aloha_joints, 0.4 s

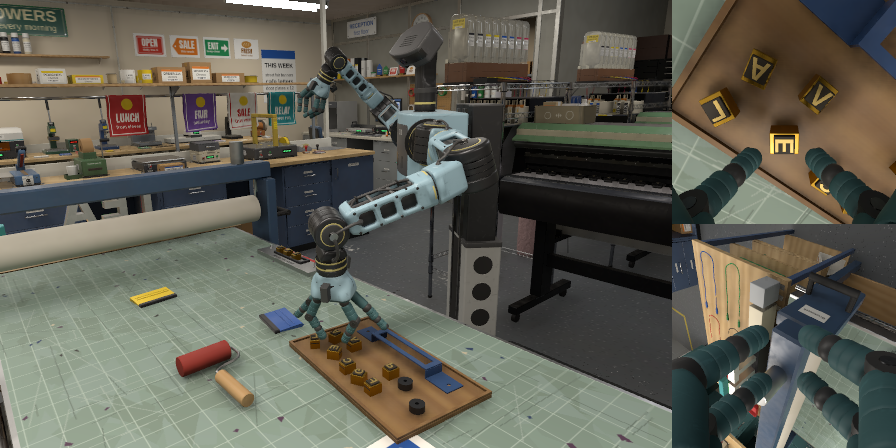R joints 148 80 -102 115 88 -108 -113, 420 -401 455, 52 -24 -82, -63 54 -56, 18, tips 19 -17 131, 19 17 131, -19 17 131, -19 -17 131. L joints 95 99 -113 88 97 -76 -33, 322 566 60, -5 -13 -99, -94 35 0, 112, tips 19 92 115, 19 -92 115, -19 -24 131, -19 23 132. Torso joints 719. Base. Camera 318 1440 514, 0 -97 -26, -100 1 -3
[1.662, 1.729, -1.978, 1.533, 1.690, -1.326, -0.582, 1.00, 0.019, 0.092, 0.115, 0.019, -0.092, 0.115, -0.019, -0.024, 0.131, -0.019, 0.023, 0.132, 2.582, 1.390, -1.781, 2.009, 1.532, -1.880, -1.978, 0.16, 0.019, -0.017, 0.131, 0.019, 0.017, 0.131, -0.019, 0.017, 0.131, -0.019, -0.017, 0.131, 0.719, 0.000, 0.000, 0.000]

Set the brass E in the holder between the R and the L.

[1.620, 1.689, -2.031, 1.490, 1.724, -1.234, -0.603, 1.00, 0.019, 0.092, 0.116, 0.019, -0.092, 0.115, -0.019, -0.024, 0.131, -0.019, 0.024, 0.131, 2.582, 1.391, -1.781, 2.009, 1.532, -1.880, -1.978, 0.16, 0.019, -0.017, 0.131, 0.019, 0.017, 0.132, -0.019, 0.017, 0.132, -0.019, -0.016, 0.130, 0.719, 0.000, 0.000, 0.000]
